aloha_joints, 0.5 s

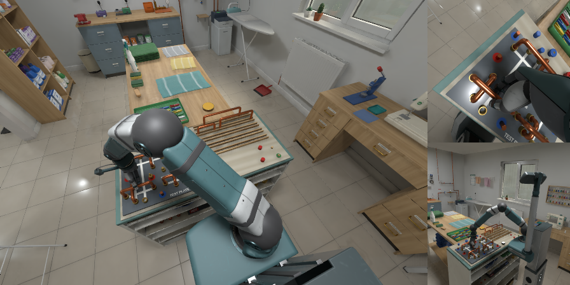R joints -42 43 93 45 40, 420 369 89, -61 -2 -79, 79 2 -61, 9, tips 16 35 124, 24 59 126, 7 59 125. Torso joints 727. Base. Head -21 51. Camera 11 146 792, 58 -22 -78, -35 -94 0
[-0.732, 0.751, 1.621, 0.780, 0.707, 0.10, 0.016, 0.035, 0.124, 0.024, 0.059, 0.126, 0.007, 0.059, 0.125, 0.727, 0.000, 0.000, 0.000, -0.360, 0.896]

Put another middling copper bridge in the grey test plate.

[-0.732, 0.752, 1.619, 0.781, 0.701, 0.28, 0.016, 0.027, 0.123, 0.024, 0.069, 0.125, 0.007, 0.068, 0.125, 0.727, 0.000, 0.000, 0.000, -0.360, 0.896]
